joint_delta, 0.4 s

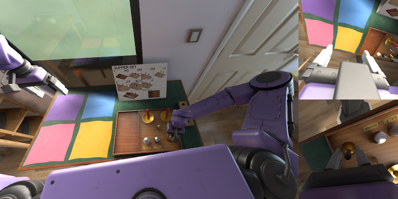R joints 102 48 36 135 63 59 -101, 235 -177 79, -25 6 -97, 24 97 0, 44. L joints 86 78 116 108 39 144 154, 441 387 395, 0 0 -100, 0 -100 0, 94. Torso joints 838. Base. Head -8 58. Camera 118 -9 760, 53 -7 -85, -14 -99 0

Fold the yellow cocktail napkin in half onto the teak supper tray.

R536516500518525520476500 L497501498504507490481500 B500500500
